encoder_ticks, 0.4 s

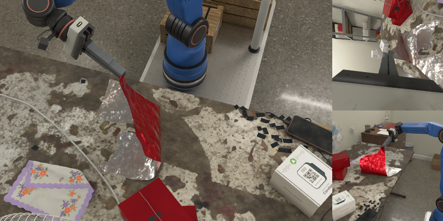R joints 27 8 93 64 97 -16, 877 -104 997, 22 89 -40, -10 -39 -92, 1. Camera 1545 244 1914, -53 -17 -83, -30 95 0
2353,2138,3110,2776,3150,1871,1

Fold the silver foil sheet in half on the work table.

2402,2140,3136,2775,3117,1849,0
